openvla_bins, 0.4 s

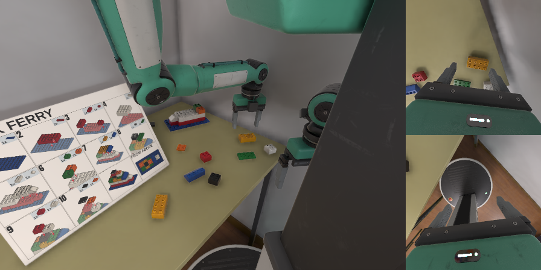R 248 114 515, -1 83 56, 99 -6 11, 110. L 167 -42 806, -2 82 57, 98 -9 16, 79. Base. Camera 491, 1 -83 -56

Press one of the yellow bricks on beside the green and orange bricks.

128 128 128 128 128 128 255 139 137 132 128 129 128 184 128 128 128
